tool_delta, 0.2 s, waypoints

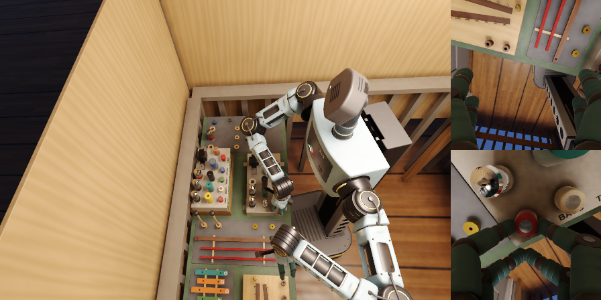R 98 1283 457, 0 100 -1, 54 1 84, 17, tips 19 -16 130, 19 17 130, -19 4 126, -19 -6 127. L 70 1057 198, 0 100 0, -19 0 98, 112, tips 19 66 131, 19 -66 131, -19 -66 131, -19 66 131. Base. Camera 2176, -10 85 51, 99 12 0

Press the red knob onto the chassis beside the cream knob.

R500501511500500500484t500533479i500453463m500466470r500535470 L500500500500500500500 B500500500
